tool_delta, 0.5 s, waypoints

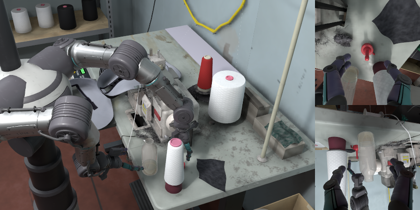R -76 787 738, 68 50 54, -62 0 78, 78, tips 0 -45 96, 8 44 97, -8 44 97. L 78 808 793, 0 100 0, 60 0 -80, 58, tips 0 35 96, 8 -34 97, -8 -34 97. Camera 883, 0 61 79, 100 0 0

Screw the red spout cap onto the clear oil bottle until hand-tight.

R500500514500500500497t500502500i500498500m500498500 L500499514500500500491t500492500i500505500m500506500
